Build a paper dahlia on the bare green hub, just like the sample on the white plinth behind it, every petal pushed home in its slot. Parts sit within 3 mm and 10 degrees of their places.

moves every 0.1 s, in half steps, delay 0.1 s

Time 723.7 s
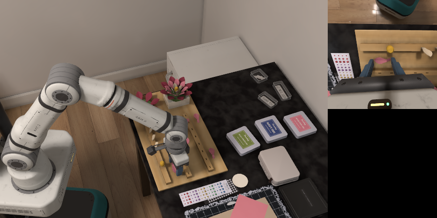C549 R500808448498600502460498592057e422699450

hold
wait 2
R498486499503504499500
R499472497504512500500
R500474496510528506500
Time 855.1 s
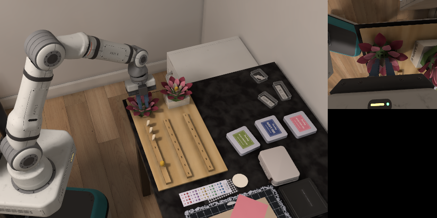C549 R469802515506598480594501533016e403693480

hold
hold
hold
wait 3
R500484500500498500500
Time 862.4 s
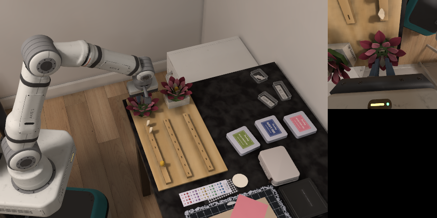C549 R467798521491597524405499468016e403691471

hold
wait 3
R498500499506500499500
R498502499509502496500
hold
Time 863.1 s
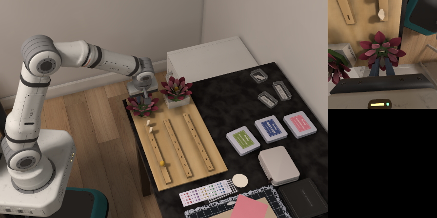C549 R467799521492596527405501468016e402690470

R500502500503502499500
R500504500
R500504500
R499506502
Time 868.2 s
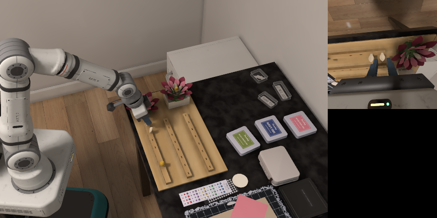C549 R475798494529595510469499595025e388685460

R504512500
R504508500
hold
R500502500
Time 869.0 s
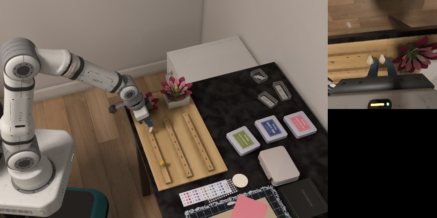C549 R476801495529595510469499595022e391686462

hold
R500500500500500500497
hold
R500500500500500500497
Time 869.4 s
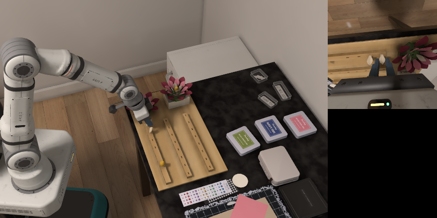C549 R476801495529595510469499595016e391686462

hold
R500500500500500500497
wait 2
R500490500
R499478502
R499466506
R499458516
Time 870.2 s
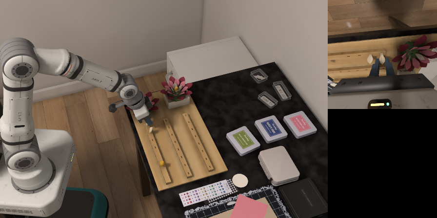C549 R476799495529595510469499595016e390685461

R496454540
R495458565501498498500
R493474586500498496500
R493498590500498496500
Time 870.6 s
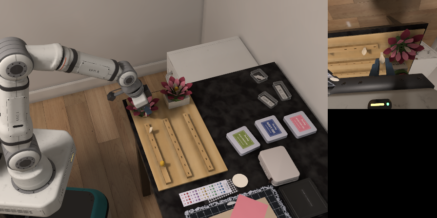C549 R475789505530595510469500595016e386685463

R494524574
R495540549501498498500
R497538524
R499528509
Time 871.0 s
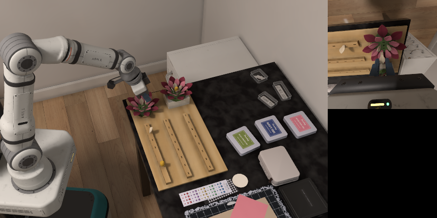C549 R474794519532594511468500595016e391687469

R500514500
hold
hold
R500500500
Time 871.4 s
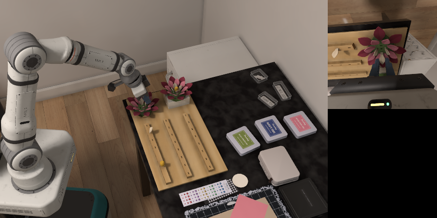C549 R474797520532594511468500595016e392687470

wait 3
R500502500
R500506500503502499500
R500506500
R500504500
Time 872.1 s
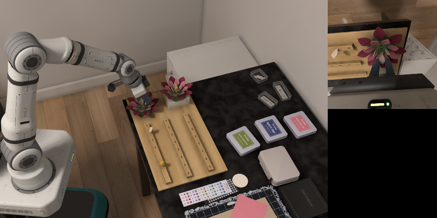C549 R474798520533594512468499595016e392687470

R500504500
R500506500
hold
hold
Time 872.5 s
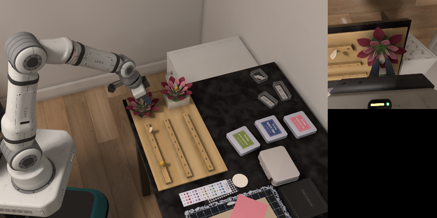C549 R474798520533594512468499595016e393687470

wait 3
R498502499
R498498499
R498496499501500498500
R500494500
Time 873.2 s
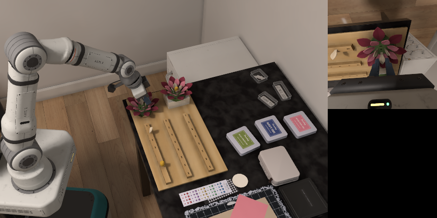C549 R474798520533594512468499595016e392687470

R500496500501500498500
hold
hold
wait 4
R500502500501502498500
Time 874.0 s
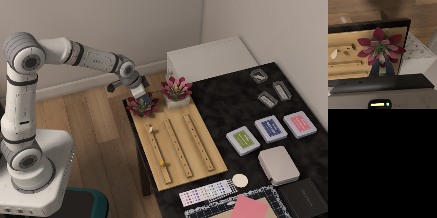C549 R474798520534593513469499595016e392687469

R498502499500504496500
R498502499
R500502500
R500506500
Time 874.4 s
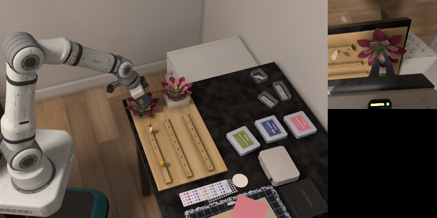C549 R474798520536593512470499595016e391687469

R500506500
hold
hold
hold
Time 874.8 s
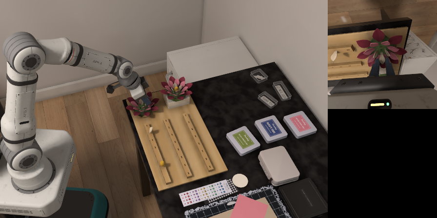C549 R474799520536593512470499595016e392687470

hold
hold
R500504500
R500508500
R500510500
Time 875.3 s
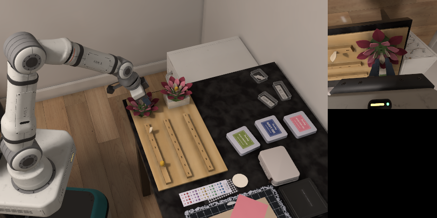C549 R474800520536593512470499595016e392687470

R500510500499502502500
hold
R500502500500500500503
hold
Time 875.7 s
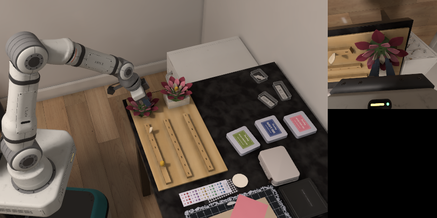C549 R474801520535593511471499596016e393688471

hold
hold
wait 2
R496482495
R494466487499500502506
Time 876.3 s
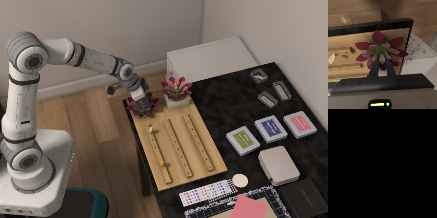C549 R473800519535593512471499596019e392687470

R499464452499498506500
R507474417496498510500
R512482394495498511500
R514486388496498514500
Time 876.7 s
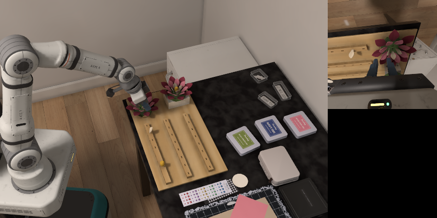C549 R474794504530595510469499595025e388685463

R514490398496500514500
R513494416495500511500
R509510449
R508522476
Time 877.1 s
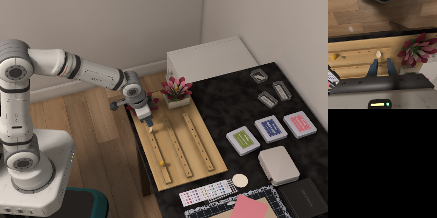C549 R477793486522597509469498595025e389685458

R503518495497500501500
hold
hold
hold
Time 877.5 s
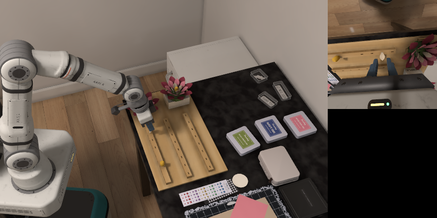C549 R477795485522597508469499595025e390685459

hold
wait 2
R504510500502500501500
R506522501
R506524501502500501500
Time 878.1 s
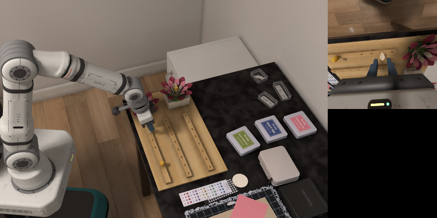C549 R478798486521597508469499595025e392686459

R503518502
R502514501
R502510501
hold
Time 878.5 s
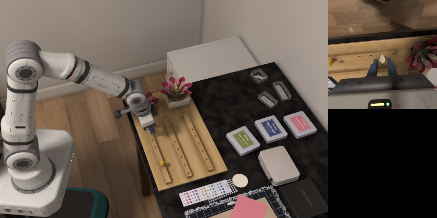C549 R478801486521597509469498595025e395686460

hold
R500500500500500500497
hold
hold
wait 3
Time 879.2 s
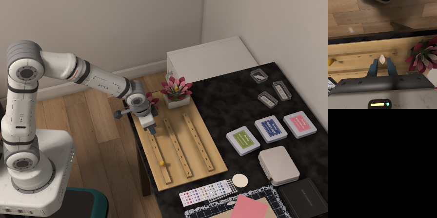C549 R479801486521597509469498595022e395687460

R500500500500500500497
hold
R500500500500500500497
hold
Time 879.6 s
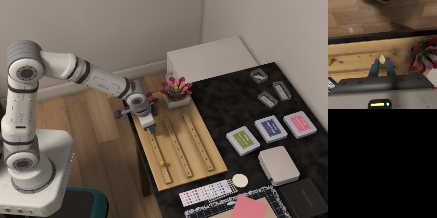C549 R479801486521597509469498595017e395687460

R500500500500500500497
hold
R500500500500500500497
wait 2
R500488500
R499474502500496500500
R497464505496484500500
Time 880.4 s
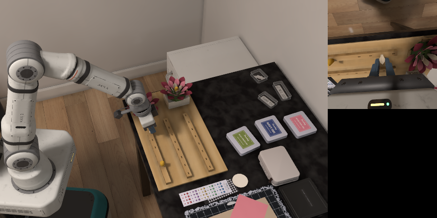C549 R479799486521597509469498595016e393686460

R495462508492470502500
R492460516488456504500
R490460520487444506500
R489466521487436506500
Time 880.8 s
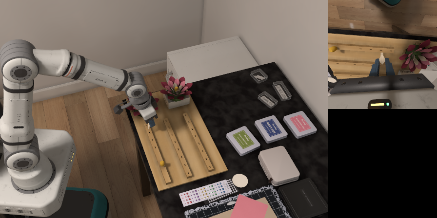C549 R477791489517598507445503583016e390685460

R489472521487432506500
R488480523487432506500
R488486523489432507500
R489490521491432506500
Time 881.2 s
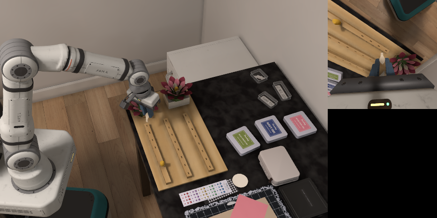C549 R475786493510599505411506545016e391686461

R491492522493432507500
R488494523493432507500
R488496523494434510500
R488496523495434508500
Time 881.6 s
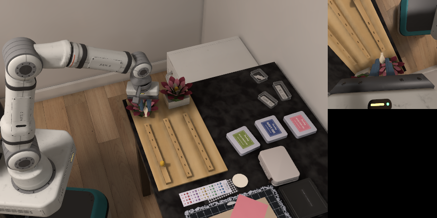C549 R472784498502600502400502496016e393686464

R489500521496432510500
R489500521498432511500
R488502523500432512500
R488504523503432511500
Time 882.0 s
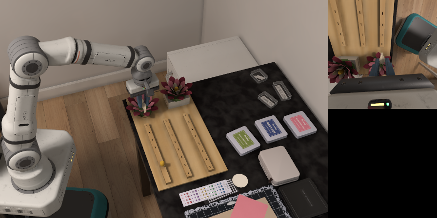C549 R470784503494600499415494448016e397688467

R488504523503432511500
R488506523503432511500
R488508523504432512500
R489512521506434513500
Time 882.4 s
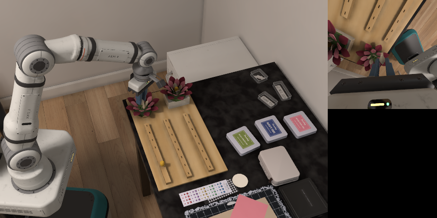C549 R467785508487599496453490412016e400690470

R491516522508434514500
R488522523509434515500
R489528521510436514500
R490530520509442513500
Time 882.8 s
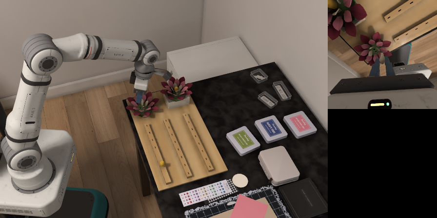C549 R465789513479598493501493400016e405692475

R490530515508452510500
R494530510506470506500
R497528505502486504500
R499518502
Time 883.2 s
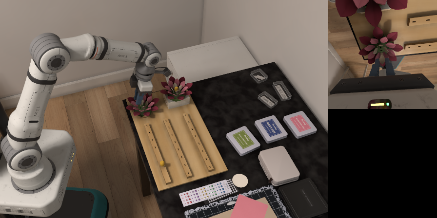C549 R463796516475596491531499405016e408695478

R500506500
hold
hold
hold
